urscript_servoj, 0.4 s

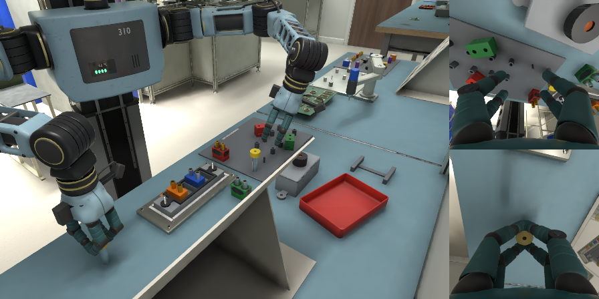R joints 88 45 -93 86 -91 85 -164, 533 -227 59, 0 0 -100, 90 43 0, 0, tips 19 -3 130, 19 4 130, -19 4 130, -19 -2 130. L joints 98 53 -103 84 -69 91 -26, 482 271 97, -24 -17 -96, 56 -83 1, 55, tips 18 36 131, 19 -36 131, -19 -36 131, -19 36 131. Torso joints 680. Base. Camera 997 -270 508, -68 50 -53, 60 80 -2
servoj([1.5329, 0.7774, -1.6307, 1.5051, -1.5932, 1.4794, -2.8609]) # right
rq_move(255) # right
set_thumb([0.019, -0.003, 0.130]) # right
set_index([0.019, 0.004, 0.130]) # right
set_middle([-0.019, 0.004, 0.130]) # right
set_ring([-0.019, -0.002, 0.130]) # right
servoj([1.7089, 0.9227, -1.7937, 1.4703, -1.2080, 1.5885, -0.4540]) # left
rq_move(129) # left
set_thumb([0.018, 0.036, 0.131]) # left
set_index([0.019, -0.036, 0.131]) # left
set_middle([-0.019, -0.036, 0.131]) # left
set_ring([-0.019, 0.036, 0.131]) # left
set_torso([0.680])
set_base([0.000, 0.000, 0.0000])

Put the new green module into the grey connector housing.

servoj([1.5316, 0.7763, -1.6315, 1.5024, -1.5941, 1.4781, -2.8623]) # right
set_thumb([0.019, 0.002, 0.128]) # right
set_index([0.019, -0.005, 0.126]) # right
set_middle([-0.019, -0.002, 0.127]) # right
set_ring([-0.019, 0.004, 0.127]) # right
servoj([1.6550, 1.0854, -1.8251, 1.3709, -1.1265, 1.6322, -0.5660]) # left
rq_move(128) # left
